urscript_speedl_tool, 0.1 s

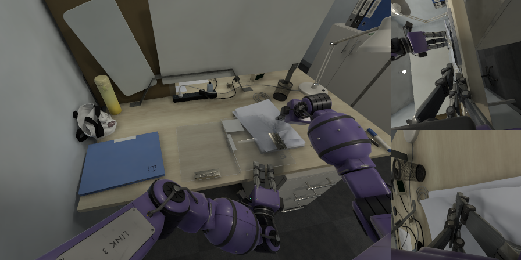R 428 531 589, 12 79 60, -16 61 -77, 0. L 267 575 346, 26 0 97, 1 100 0, 1. Camera 598, 0 72 69, 100 0 0

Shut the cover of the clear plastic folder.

speedl(in_tool([-0.113, -0.082, 0.045, 0.24, -0.01, 0.01]), a=5) # right
rq_move(255) # right
speedl(in_tool([-0.001, 0.000, 0.001, 0.00, 0.00, 0.00]), a=5) # left
rq_move(255) # left
